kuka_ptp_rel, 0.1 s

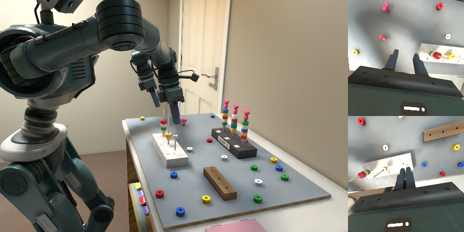R joints 112 31 -115 111 -88 67 65, 449 -96 181, 20 4 -98, 22 -97 0, 4. L joints 112 51 -118 135 -108 73 92, 386 186 164, 34 4 -94, 10 -100 0, 40. Torso joints 422. Base. Camera 367 -906 460, 8 95 -31, 100 -8 2

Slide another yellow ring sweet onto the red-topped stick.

R: PTP_REL {A1 -0.10, A2 -0.52, A3 0.07, A4 0.35, A5 -0.25, A6 -0.05, A7 0.94}
R: GRIP(0.0)
L: PTP_REL {A1 -0.19, A2 6.00, A3 -1.74, A4 1.04, A5 -2.65, A6 -1.04, A7 -5.03}
